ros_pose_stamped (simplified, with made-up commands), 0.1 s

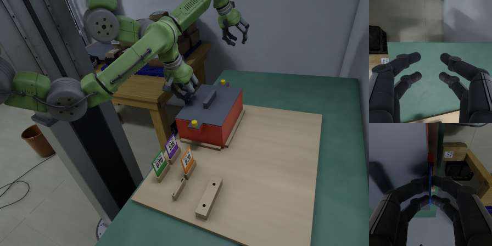R 293 210 135, -3 34 -94, -99 -11 0, 0, tips 18 -6 146, 18 7 146, -18 6 146, -18 -7 146. L 326 617 188, 22 37 -90, 97 5 25, 30, tips 18 23 146, 18 -23 147, -18 -23 146, -18 23 147. Base. Camera 732 -378 565, -50 62 -60, 84 53 -16
right_pose: {position: {x: 0.2930, y: 0.2098, z: 0.1350}, orientation: {x: -0.734, y: 0.657, z: 0.128, w: 0.118}}
right_gripper: {position: 0.0000}
right_thumb: {thumb_x: 0.0184, thumb_y: -0.0062, thumb_z: 0.1465}
right_index: {index_x: 0.0184, index_y: 0.0068, index_z: 0.1465}
right_middle: {middle_x: -0.0184, middle_y: 0.0058, middle_z: 0.1457}
right_ring: {ring_x: -0.0184, ring_y: -0.0074, ring_z: 0.1458}
left_pose: {position: {x: 0.3256, y: 0.6171, z: 0.1877}, orientation: {x: -0.656, y: -0.722, z: -0.216, w: 0.045}}
left_gripper: {position: 0.0298}
left_thumb: {thumb_x: 0.0185, thumb_y: 0.0226, thumb_z: 0.1465}
left_index: {index_x: 0.0184, index_y: -0.0233, index_z: 0.1469}
left_middle: {middle_x: -0.0184, middle_y: -0.0230, middle_z: 0.1464}
left_ring: {ring_x: -0.0184, ring_y: 0.0231, ring_z: 0.1471}
base: {forward: 0.0000, left: 0.0000, turn_left: 0.000}

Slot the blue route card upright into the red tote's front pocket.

right_pose: {position: {x: 0.2930, y: 0.2101, z: 0.1349}, orientation: {x: -0.733, y: 0.657, z: 0.128, w: 0.118}}
right_thumb: {thumb_x: 0.0184, thumb_y: 0.0078, thumb_z: 0.1392}
right_index: {index_x: 0.0184, index_y: -0.0131, index_z: 0.1356}
right_middle: {middle_x: -0.0184, middle_y: -0.0117, middle_z: 0.1367}
right_ring: {ring_x: -0.0184, ring_y: 0.0111, ring_z: 0.1359}
left_pose: {position: {x: 0.3256, y: 0.6175, z: 0.1874}, orientation: {x: -0.656, y: -0.722, z: -0.216, w: 0.045}}
left_gripper: {position: 0.0299}
left_thumb: {thumb_x: 0.0185, thumb_y: 0.0226, thumb_z: 0.1464}
left_index: {index_x: 0.0184, index_y: -0.0238, index_z: 0.1464}
left_middle: {middle_x: -0.0184, middle_y: -0.0227, middle_z: 0.1464}
left_ring: {ring_x: -0.0184, ring_y: 0.0232, ring_z: 0.1470}
base: {forward: 0.0002, left: -0.0001, turn_left: 0.000}
